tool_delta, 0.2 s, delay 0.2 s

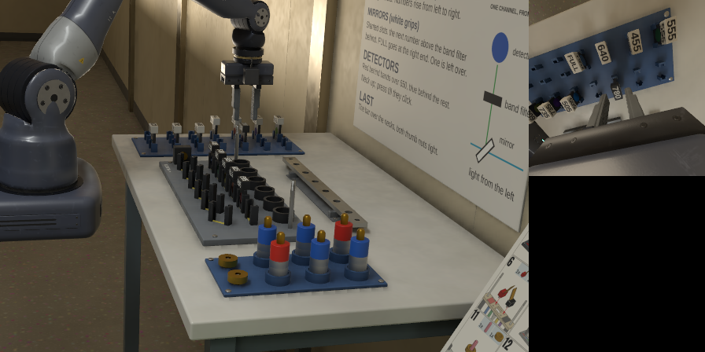R -18 418 1835, 1 100 0, 96 -1 27, 31. Base. Camera 505, 2 29 96, 100 -6 0

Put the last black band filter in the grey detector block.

R499500518500499499500
